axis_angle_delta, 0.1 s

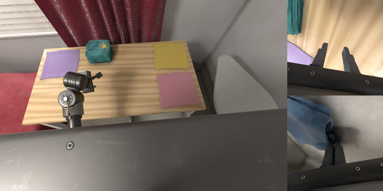R 236 -81 706, 44 -41 -80, -12 85 -51, 3. L 508 261 959, 47 0 -88, -88 -9 -46, 35. Base. Camera 109 -3 1616, 40 -4 -91, -9 -100 0

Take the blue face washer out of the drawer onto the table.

right position: 0.1 -0.4 0.0; gripper: 0.4
left position: 0.0 -0.2 0.1; rotation: 0.98 0.07 -0.19 0.1
base: 0.0 0.0 0.0
